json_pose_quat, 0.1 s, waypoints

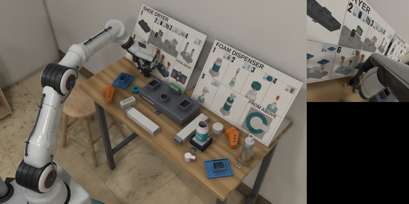R 787 167 854, 0 0 -100, 76 -65 0, 11, tips 21 44 176, 22 89 177, 10 63 90, -14 58 81, -31 59 73. Base. Camera -96 -792 1966, 48 50 -72, 70 -72 -3
{"arm": {"position": [0.787, 0.167, 0.854], "rotation": [0.000, -0.907, -0.420, 0.000], "gripper": 0.011, "thumb": [0.021, 0.044, 0.176], "index": [0.022, 0.089, 0.177], "middle": [0.010, 0.063, 0.090], "ring": [-0.014, 0.058, 0.081], "little": [-0.031, 0.059, 0.073]}, "base": [0.000, 0.000, 0.000]}

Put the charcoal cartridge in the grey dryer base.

{"arm": {"position": [0.784, 0.162, 0.877], "rotation": [0.000, -0.906, -0.423, 0.001], "gripper": 0.000, "thumb": [0.023, 0.064, 0.170], "index": [0.025, 0.069, 0.171], "middle": [0.009, 0.065, 0.089], "ring": [-0.015, 0.060, 0.080], "little": [-0.030, 0.059, 0.072]}}
